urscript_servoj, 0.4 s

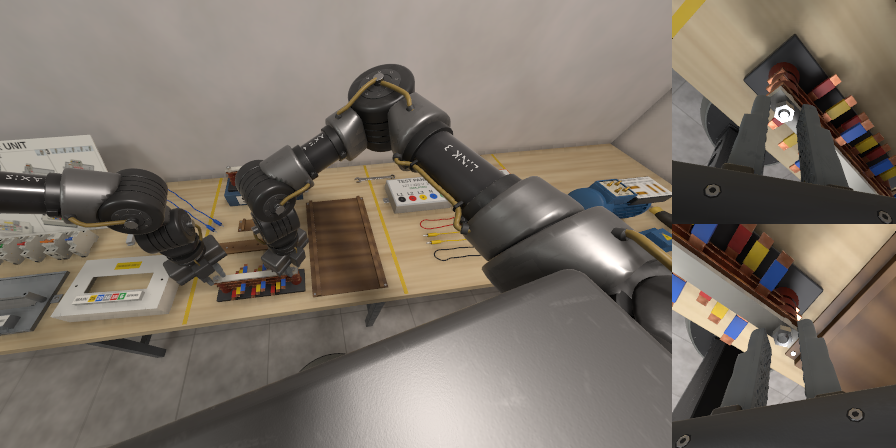R joints 95 -2 -110 105 -69 -1 158, 412 2 94, 0 0 -100, 63 -77 0, 22. L joints 104 24 -127 117 -56 -2 -157, 451 198 94, 0 -1 -100, 43 -90 0, 22. Torso joints 807. Base. Camera 120 -24 644, 57 -19 -80, -32 -95 0
servoj([1.6530, -0.0435, -1.9218, 1.8392, -1.2069, -0.0152, 2.7497]) # right
rq_move(204) # right
servoj([1.8120, 0.4213, -2.2195, 2.0360, -0.9792, -0.0296, -2.7332]) # left
rq_move(204) # left
set_torso([0.807])
set_base([0.000, 0.000, 0.0000])

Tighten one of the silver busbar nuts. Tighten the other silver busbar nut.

servoj([1.6992, -0.0593, -1.9784, 1.8523, -1.1364, 0.0097, 2.1736]) # right
servoj([1.7858, 0.4427, -2.1680, 2.0394, -1.0282, -0.0419, -2.1403]) # left
set_torso([0.805])
set_base([0.000, 0.000, -0.0001])
